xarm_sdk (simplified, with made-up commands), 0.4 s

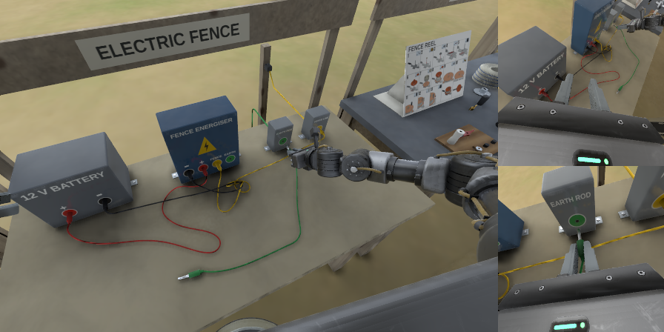R 658 -323 56, 80 15 -57, 18 -98 0, 12. L 457 374 299, 51 -64 -57, -79 -62 -1, 30. Base. Camera 124 -19 681, 62 -16 -77, -25 -97 0
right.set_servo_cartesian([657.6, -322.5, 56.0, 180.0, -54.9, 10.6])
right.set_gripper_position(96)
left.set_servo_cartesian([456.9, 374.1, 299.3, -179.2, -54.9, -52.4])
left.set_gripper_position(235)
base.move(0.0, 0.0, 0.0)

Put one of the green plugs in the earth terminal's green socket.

right.set_servo_cartesian([670.4, -320.4, 58.1, 180.0, -54.9, 10.6])
right.set_gripper_position(3)
left.set_servo_cartesian([457.2, 374.2, 299.1, -179.3, -54.9, -52.3])
base.move(0.1, 0.0, 0.0)
